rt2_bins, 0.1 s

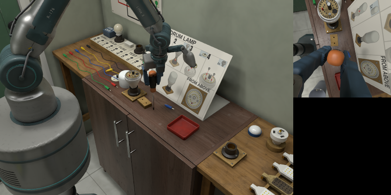R 441 -272 157, 20 18 -96, 65 -76 -1, 32. Base. Camera -466 -731 863, 69 39 -62, 46 -88 -4

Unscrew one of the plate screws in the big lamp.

0 128 128 128 120 139 129 178 128 128 128
